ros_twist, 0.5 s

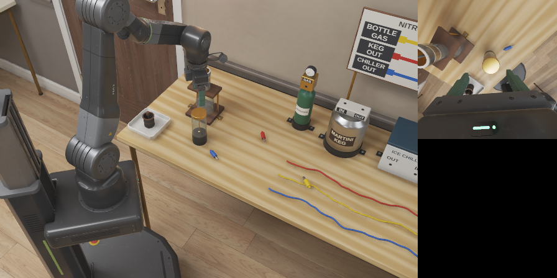R 430 246 225, 0 0 -100, 3 -100 0, 86. Base. Camera 223 -890 1184, 14 68 -72, 98 -21 -1

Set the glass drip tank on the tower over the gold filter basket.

twist: {linear: {x: -0.008, y: -0.016, z: -0.076}, angular: {x: 0.00, y: 0.00, z: 0.62}}
gripper: {position: 0.086}
cmd_vel: {linear: {x: 0.000, y: 0.000}, angular: {z: 0.000}}
